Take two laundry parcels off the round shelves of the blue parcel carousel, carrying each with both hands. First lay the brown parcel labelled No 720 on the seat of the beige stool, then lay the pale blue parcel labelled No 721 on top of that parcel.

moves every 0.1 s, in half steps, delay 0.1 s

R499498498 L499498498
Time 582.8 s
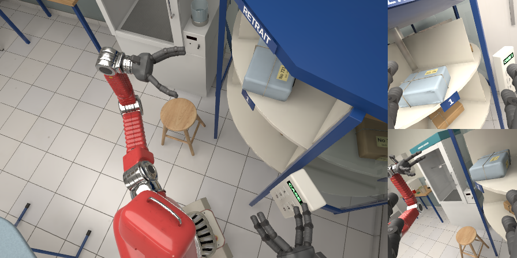C566 R544688265476507597591537520126t518426647i518574647m482574647r482426647e565761183 L472673375598508482481536409126t518574647i518426647m482426647r482574647e409750387

R499500498 L499500498
R500506500e500506490 L500506500e506508501
R500512500e502510484 L498514501e507516503
R500520500e503518483 L500520500e507524503
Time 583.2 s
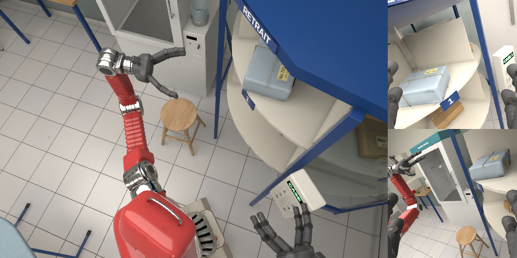C566 R544689265476507597591537520126t518426647i518574647m482574647r482426647e565761182 L472674375598508482481536409126t518574647i518426647m482426647r482574647e409750387

R497528499e502526484 L500526500e507530503
R499534498e502532484 L500534500e508538502
R500542500e502540484 L497542499e511546502
R500548500e500546486 L499548498e514552503
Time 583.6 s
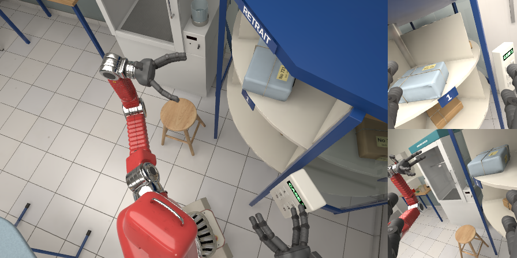C566 R544696265476507597591537520126t518426647i518574647m482574647r482426647e565767179 L472681376598508483481536409126t518574647i518426647m482426647r482574647e411757387

R500548500e500544486 L500548500e514550503
R499546498e502544489 L500544500e509546503
R497542499e504542492 L499542498e507544503
R498540501e505540494 L499542498e507542503
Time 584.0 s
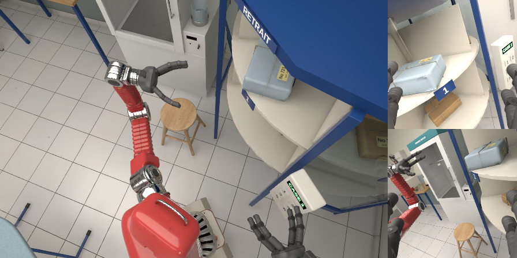C566 R545707265476507597591537520126t518426647i518574647m482574647r482426647e566776176 L472692376598508483481536409126t518574647i518426647m482426647r482574647e414768388

R500540500e505540494 L500540500e507542503
R500540500e505540494 L500540500e505542504
R499544498e504544492 L500544500e507546503
R499546498e504546492 L499546498e509546503
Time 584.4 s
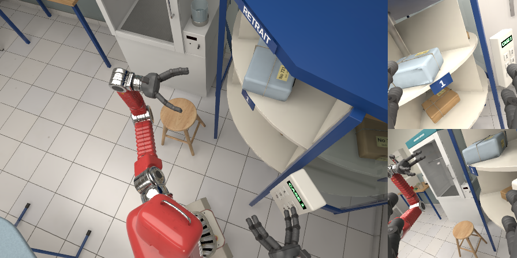C566 R545717266476507597591537520126t518426647i518574647m482574647r482426647e567785174 L472702376598508483481536409126t518574647i518426647m482426647r482574647e415777389

R500546500e505546494 L499546498e509546503
R500540500e508540497 L500540500e505540504
R499540498e507540496 L498540501e505540504
R499542498498500501500e507542496 L498542501498500501500e508544504
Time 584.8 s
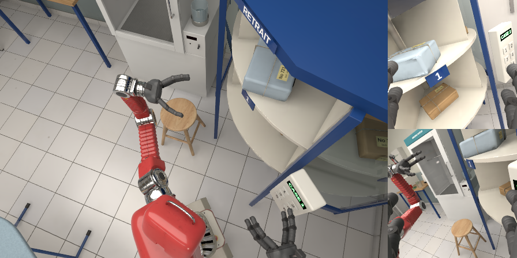C566 R545727265476507597591537520126t518426647i518574647m482574647r482426647e568795173 L472712376598508483481536409126t518574647i518426647m482426647r482574647e417787389

R500540500e507540496 L500540500e508540504
R498538501e507538496 L500538500e507540503
R497538499e507540496 L499538498e507540503
R499534498e507538496 L499534498e508536504
